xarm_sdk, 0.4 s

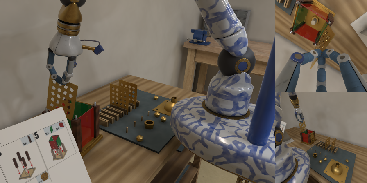R 482 338 275, 21 1 -98, -16 99 -3, 0, tips 0 -8 146, 5 4 146, -5 4 146. Base. Camera -58 820 542, 46 -80 -39, -85 -52 6
arm.set_servo_cartesian([482.3, 337.7, 274.8, -178.3, 12.1, -170.6])
arm.set_gripper_position(0)
arm.move_thumb(0.0, -7.6, 146.5)
arm.move_index(4.8, 4.4, 146.2)
arm.move_middle(-5.4, 4.4, 145.6)
base.move(0.0, 0.0, 0.0)

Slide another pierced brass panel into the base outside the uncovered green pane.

arm.set_servo_cartesian([483.6, 338.3, 271.5, -178.4, 8.5, -170.6])
arm.set_gripper_position(161)
arm.move_thumb(0.0, 15.5, 131.5)
arm.move_index(-21.6, -12.5, 122.9)
arm.move_middle(19.4, -11.3, 123.6)
base.move(0.0, 0.1, 0.0)
